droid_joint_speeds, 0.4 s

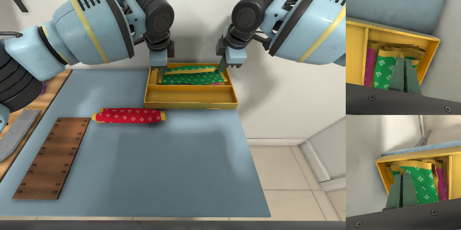R joints 130 30 -88 81 77 -81 -39, 681 -174 54, 32 1 -95, -95 0 -32, 2. L joints 127 12 -83 72 71 -86 -30, 673 40 52, 32 -1 -95, 95 1 32, 2. Torso joints 225. Base. Head 0 54. Camera 242 0 373, 58 0 -81, 0 -100 0

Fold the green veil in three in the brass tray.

[-0.01, -0.03, 0.01, -0.07, 0.11, -0.09, -0.05, 0.99, -0.02, -0.02, 0.03, -0.06, 0.09, -0.07, -0.04, 1.00, 0.000, 0.000, 0.000, 0.000, 0.00, 0.00]
